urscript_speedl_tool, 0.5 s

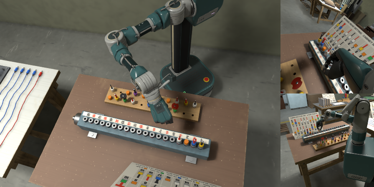R 4 928 369, 16 99 6, 33 1 -94, 5, tips 15 32 124, 16 61 126, 6 45 63, -10 42 56, -22 41 51. Base. Camera 1874, -12 87 47, 99 13 0

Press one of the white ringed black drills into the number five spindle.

speedl(in_tool([-0.030, 0.143, 0.015, 0.00, 0.00, 0.00]), a=5)
rq_move(255)
set_thumb([0.000, 0.000, 0.000])
set_index([0.000, 0.000, 0.000])
set_middle([0.000, 0.000, 0.000])
set_ring([0.000, 0.000, 0.000])
set_little([0.000, 0.000, 0.000])
set_base([0.000, 0.000, 0.002])
